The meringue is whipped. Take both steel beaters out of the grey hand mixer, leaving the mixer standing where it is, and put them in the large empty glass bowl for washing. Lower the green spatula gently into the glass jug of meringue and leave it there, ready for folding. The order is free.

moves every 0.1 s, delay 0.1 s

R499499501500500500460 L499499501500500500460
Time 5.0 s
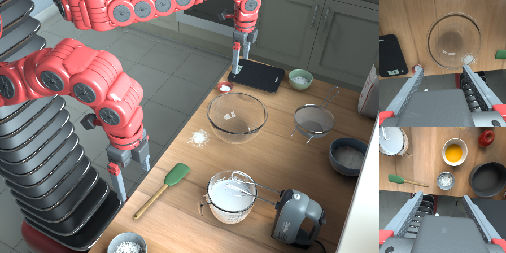C546 R468677378500600500452500412080e421615394 L541703519500600500452500412080e492632511

R502501501499499499460 L500500497500500499460
R508504502499498498460 L502500491499499498460
R519511503497495495500 L507501478498498496460
R531518504495493492460 L513502465496497494470
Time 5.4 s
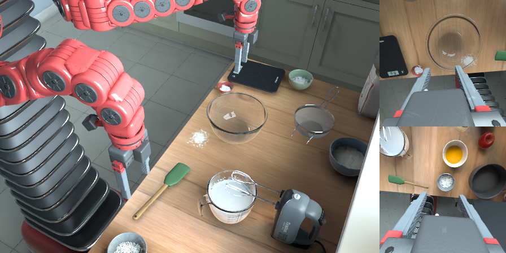C546 R470678379502600499454500411057e422615394 L542704517501600500453500412043e492633510

R544524506493490488460 L518504451495496491500
R555527507492487486464 L522504442494495488500
R562526509490485485500 L523505436493494487500
R564524511489484485500 L523506432493494486500
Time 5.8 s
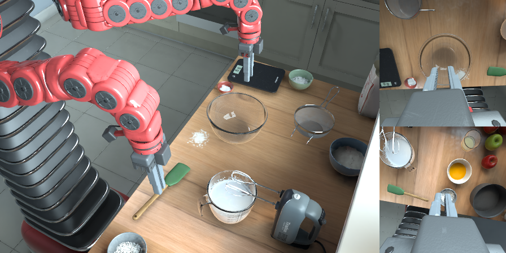C546 R485686380514599494464499407000e426619398 L548705501511599495457500410020e491632504

R564520514487484485500 L522507431492494484500
R561514517486484485500 L519506429491495483500
R557510519485484485500 L515506429489494481500
R555505520485484485500 L510506430488495480500
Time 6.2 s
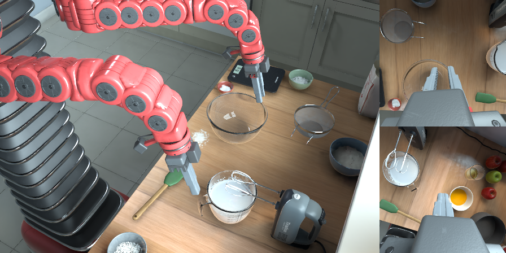C546 R505693384530594485480490402000e434624405 L556708479528595488463499407020e487634494

R544503518488487487500 L505504442489495482500e473523472
R531501513491491491500 L502501461492497487500
R519499509494494494500 L500500478495498491500
R512499507496496496500 L499500487496499494500
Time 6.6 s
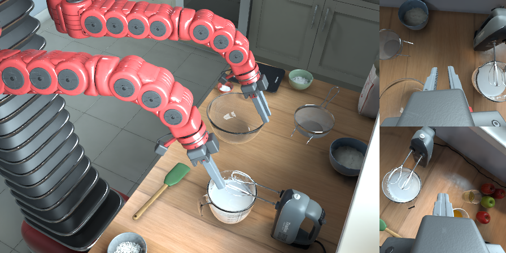C546 R519695389544587478492480402000e439626413 L558710461545587480467495406020e479640485

R510499506497497496500 L499500489497499495500
R509499506497497496500 L498499490497499496500
R509499506497497497500 L498499491497499496500
R508499505497497497500e506502505 L504497498497496495500e494523499
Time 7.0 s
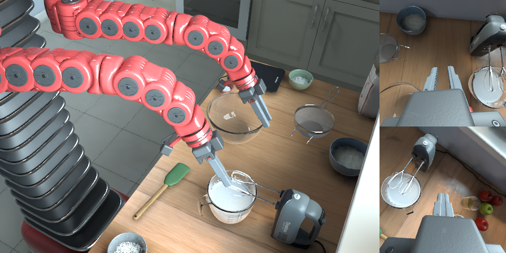C546 R523695391548585477495477403000e441626415 L557710457549584477468493406020e475641483

R509499505497497497500 L508496501497495495500
R509499505497497497500 L503497495497497495500
R511499507496496497500e501541498 L495500484497501495500e494554512
R514499509495495496500e502558501 L489501477496502494500e495569525
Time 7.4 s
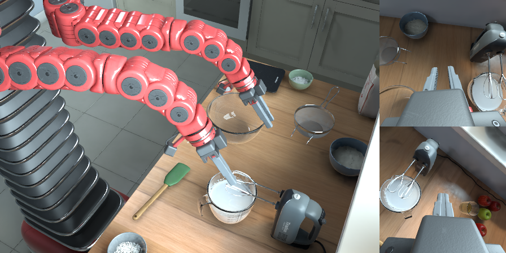C546 R526695392551583476498473404000e442627416 L559710455555580477471492405020e473647482

R518498508494494494500 L485503473495502492500e495575532
R521497504493495493500 L479507465494503491500e492566531
R524500508492494493500 L473511462492503490500e490556529
R532499516490491491500 L472509463489501487500e489549528
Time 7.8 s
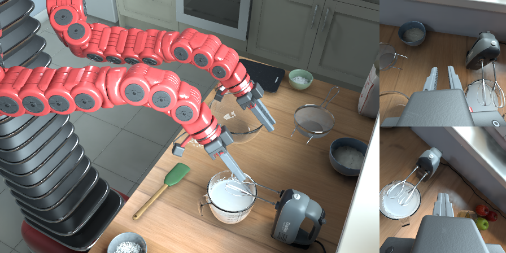C546 R532696396557578475503468405000e442641417 L558708449562574473471490405020e471663488

R538499520487488489500 L474502466486500485500e489542528
R542500523486486487500e513502511 L471497468484500483500e488543529
R542499525485486486500e518506518 L466494471483500482500e487542529
R538498524486487487500e517510517 L460492478482502483500
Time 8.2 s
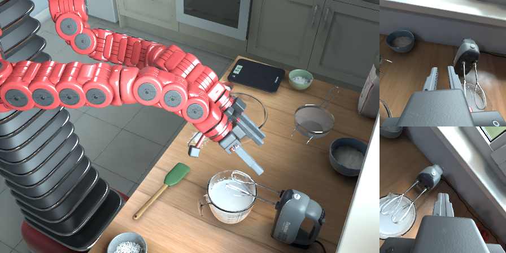C546 R545696402569567473511454412000e447642422 L550709438574558465469482406020e467678498

R533498523488488489500e513508512 L455488482481503483500e480545528
R524499519491491491500e512515510 L455484488482504485500e478543525
R516498513494494494500e508514506 L459483492484504487500
R508498507497497496500 L468483496487504490500
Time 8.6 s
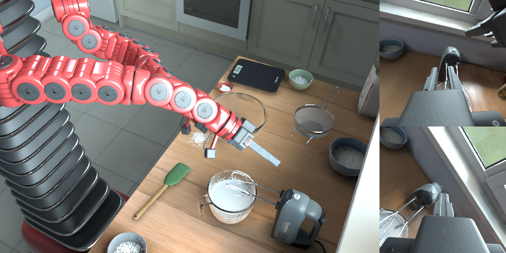C546 R555696408579556475515442420000e452645427 L535707432581536454463471412020e461691507

L478488498491503492500
L488492500
hold
hold
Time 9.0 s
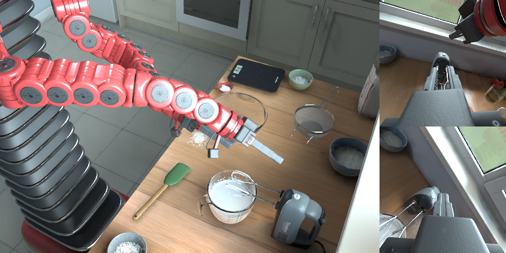C546 R557696409581553475515440421000e452648428 L528704431582525449458466416020e456698512

hold
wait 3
R497498500 L499498501
R496498500 L498497500
hold
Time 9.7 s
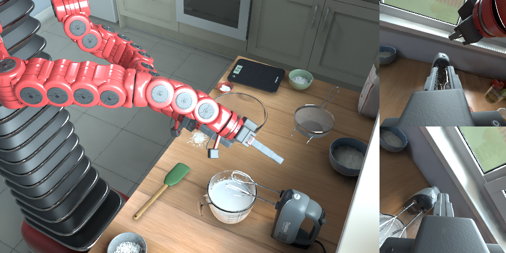C546 R557696409581553475515440421000e452648428 L528703431582524448457466416020e456698512

L498498500
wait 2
R498500501 L499500501
R498505501e502505500 L499505501e500507499
R498513501e502513500 L499514501e500516498
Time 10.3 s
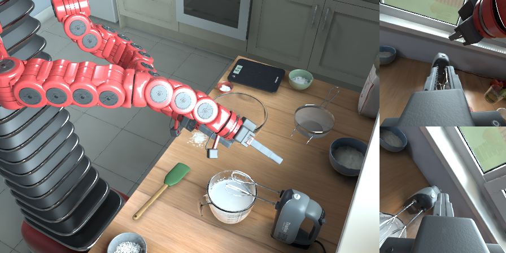C546 R557696409581553475515440421000e452648428 L528703431582524448457466416020e455698512

R499523501e503523500 L499523501e500524498
R499529501e503529500 L499529500e499529498
R499530501e502531500 L499530500e499530498
R499527500e502529500 L499527500e500528498
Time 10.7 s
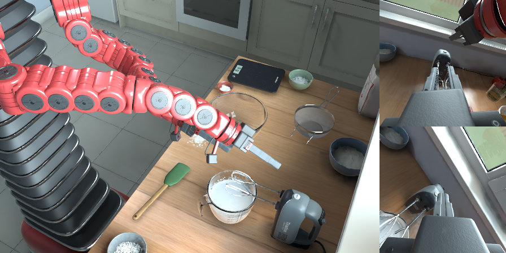C546 R556703409581553475515440421000e452654428 L528710431582525448458466416020e455705512

R498526500e502528500 L499526500e500527499
R498524500e502526500 L498524500e501526499
R498525501e502526500 L499525500e501527499
R499525501e502527500 L499525500e501528499
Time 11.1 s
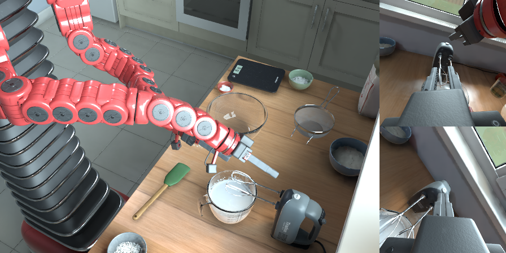C546 R556712409581553475515440421000e452664428 L528719431582524448457466416020e455714512

R499523501e502525500 L499523501e502526499
R499517501e502519500 L499517501e502521499
Re502511500
hold
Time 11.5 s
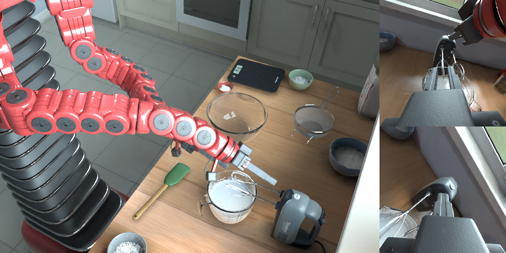C546 R557720409581553475515440421000e452672428 L528727431582524448457466416020e455722512

hold
hold
hold
R503503499 L504501497
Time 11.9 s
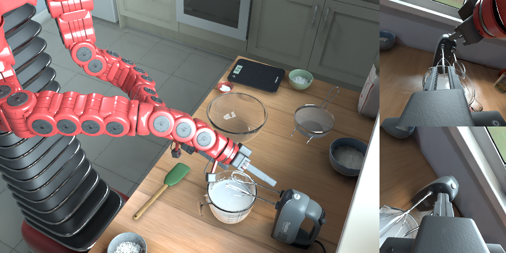C546 R556721409581553475515440421000e452673428 L528728431582524448457466416020e455723512

R507507497 L509503494
R511512495 L515505489
R513514494 L518506487
R512512495499500500500 L518505488
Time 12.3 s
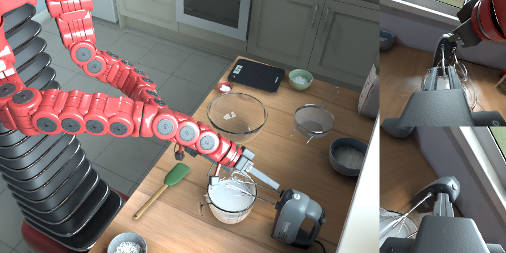C546 R559724408581553476515440421000e454674428 L531730429582524448457466416020e456724510

R510509496 L515503490500500500480
R508507498 L509501494
R505506498
hold
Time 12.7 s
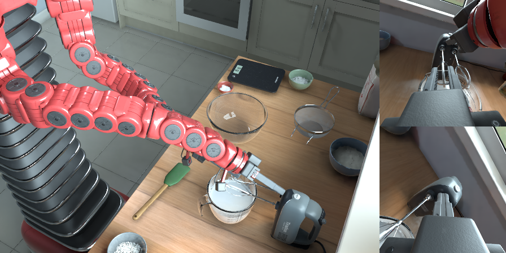C546 R563727406581553475515440422000e460675430 L536731425582525448457466416012e457724505

R500500500
R500500500
L499499500
hold
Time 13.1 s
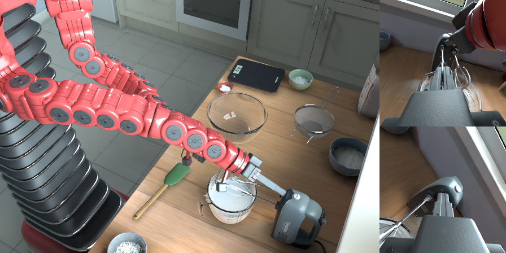C546 R564728406581553475515440422000e462675431 L536731425582525448457466416003e457724504

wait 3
R500500501 L498499502
R501501500 L496499503
L494499504
L491499505
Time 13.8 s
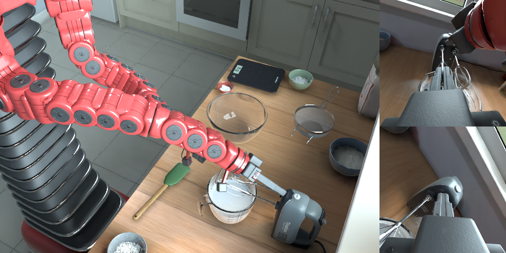C546 R564728406581553475515440422000e462675431 L536731425582525448457466416003e457724504

L489499506
L488499507
Re500508500 L486499508
R499500502 L486499508
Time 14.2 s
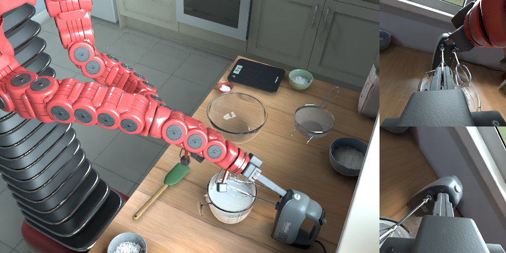C546 R564728406581553475515440422000e462674431 L535731426582524448457466416003e457724505

R497500502e496506496 L487499508
R496499503e496504496 L488499506
R495499501e496503496 L490498505
Re498500499 L493499504
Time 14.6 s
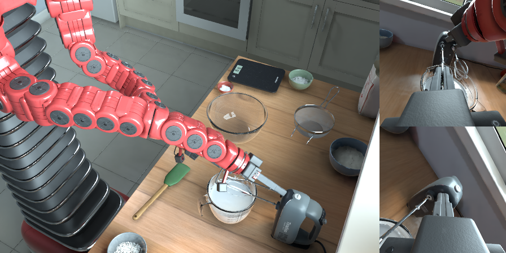C546 R564728406581553475515440422000e461677431 L530731429582525448457466416003e455725509

hold
R498498501
hold
hold
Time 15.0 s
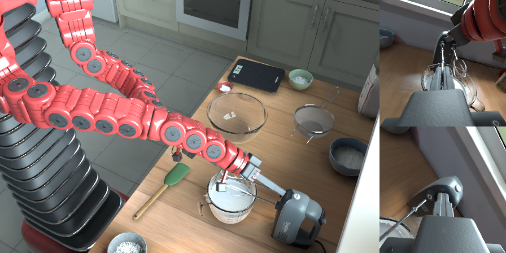C546 R564728407581553475515440422000e460677430 L529731430582525448457466416003e454725510

hold
hold
R498497502
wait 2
L499498500
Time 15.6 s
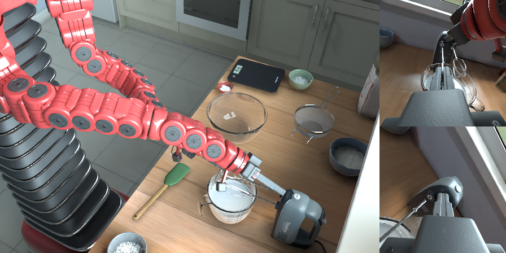C546 R564728407581553475515440422000e460677430 L529731429582525448457466416003e454725510

hold
hold
R493494500 L494496504
R488491498 L491492510501501500500
R482486497 L492486522503505500500
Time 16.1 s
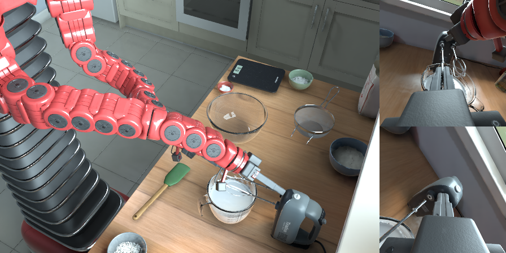C546 R563727406581553475515440422000e460677430 L528731430582525448458466416003e454725510

R478484496 L496480535506509500500e515481546
R478485497 L502478548509513501500e518477560
R481489497 L505476556511516501500e518474566
R487493499 L508478563513518501500e516475568
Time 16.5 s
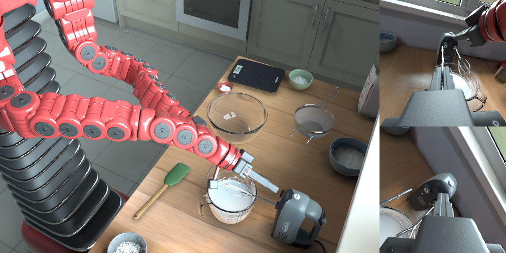C546 R557722405581552475515440422000e453675426 L527725441576530443450471418003e458720523

L509479566514520501500e514477566
L508482568514521501500e513477564
L508483569513521501500
L508487571513521501500
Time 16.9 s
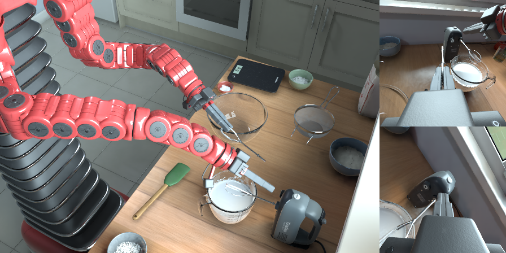C546 R555721405581553475515440422000e450673425 L530720462562541433434483427003e462712545

R498499501 L507489571513521500500
L506493571514521500500
L506498571514521501500
L506503570515522501500e524482529
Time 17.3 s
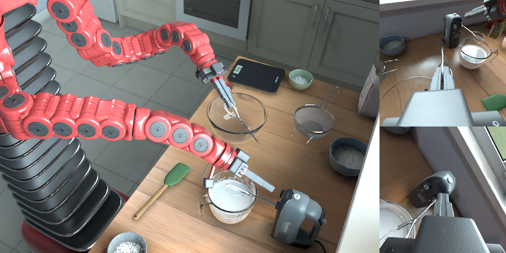C546 R555721405581553475515440422000e450673425 L533718486546552428419492442003e467707560

Re503497500 L506506568514521501500e524478524
L505507561513519501500e521478519
L504506553511515501500
L502506544509513501500
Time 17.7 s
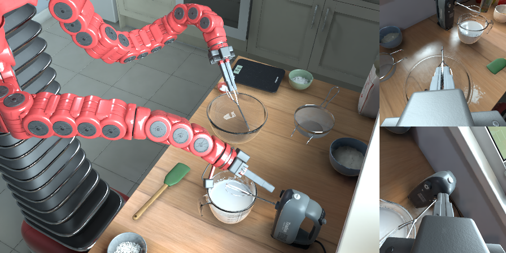C546 R555721405581553475515440422000e450673425 L536720508529563428408498461003e474702570

L501506536508510501500
L500504523505507501500
L500501511
hold
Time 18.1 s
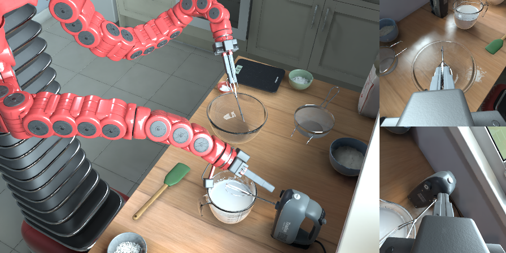C546 R555721405581553475515440422000e450672425 L537722519521569431404500470003e478697573

hold
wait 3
R499499499
hold
hold
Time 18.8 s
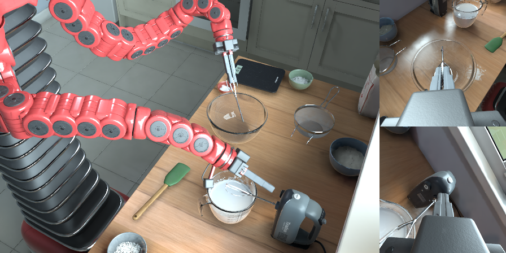C546 R555721405581553475515440422000e450672425 L537723519520569431404499471003e479697572

hold
L499503500
L499510500
L498521500
L498531499
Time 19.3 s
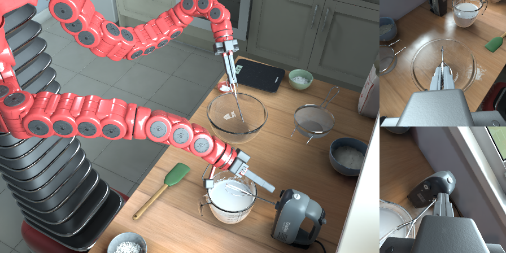C546 R555721405581553475515440422000e450672425 L537724519520569431404499471003e478698572

L498538499
L499539499
L499536500
L499530500
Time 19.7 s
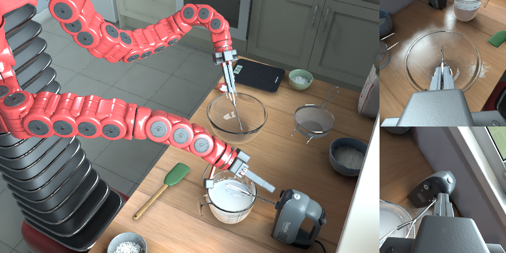C546 R555721405581553475515440422000e450672425 L537736519520569431404499471003e476705571

L498525501501500499500
L498519500
L498516500
L499512499500500500515
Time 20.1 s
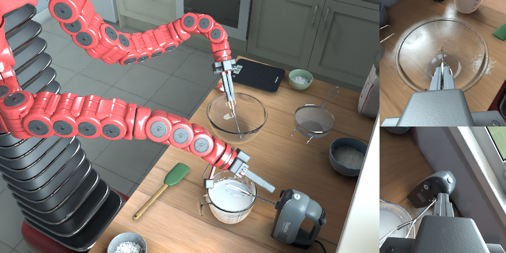C546 R555721405581553475515440422000e450672425 L537745519520569431404500471003e475710570

L499508499
hold
hold
hold
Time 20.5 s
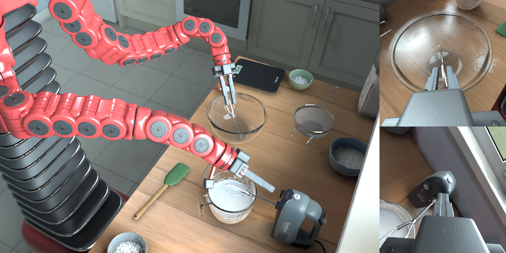C546 R555721405581553475515440422000e450672425 L537749519520569431404499471018e474712569

hold
L498492503
R498498499501500500500 L497485506
L496471511
L495461510499499501503
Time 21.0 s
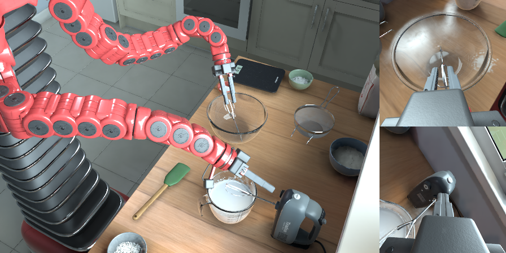C546 R555721405581553475515440422000e450672425 L536747520520569431404499471018e474711570

L496462492494495504500
L499471469490491508500
R498499500 L501483448486487511500
L502490438484486513500
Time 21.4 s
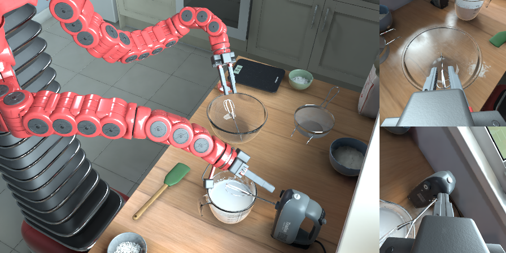C546 R555721405581553475515440421000e450672424 L536736519521567429406495467021e475707572

L502494435484485513500e499516470
L501495435484485513500
L498496436484485513500
L497496437483485513500
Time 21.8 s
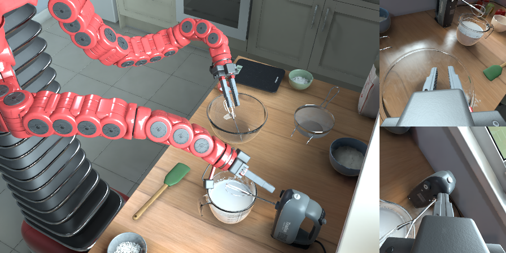C546 R555721405581553475515440421000e450671424 L537734498524557422415474455021e475712563

L497495437483485512500
L495496438483485512500
L493497439484485513500
L492495440484484513500
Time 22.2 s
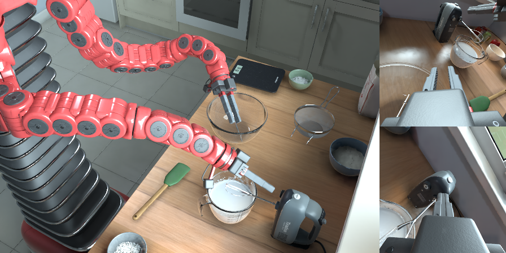C546 R555721405581553475515440421000e450671425 L537733477530546417428454448021e472719553

L491495441483484513500e486515468
L489497442483484513500
L488497443484485512500
L487496444484485512500
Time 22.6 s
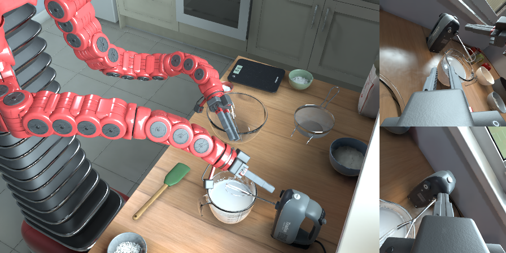C546 R555721405581553475515440421000e450671425 L534732458538536415446434447021e468724542

L486497444484485512500
L485497446484485512500
L485495454486487510500
L486495463488489508500
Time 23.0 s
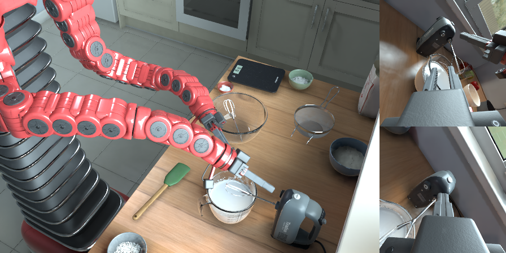C546 R555721405581553476515440421000e450671425 L531732440548528417466419453021e464727531

L488496470490491507500
L490497474491492506500
L493498482
L495499491497497502500
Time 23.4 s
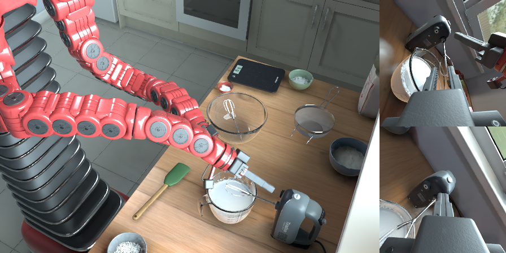C546 R555721405581553476515440421000e450671425 L527731428555522419478411461021e459730520

L498499498
hold
hold
hold
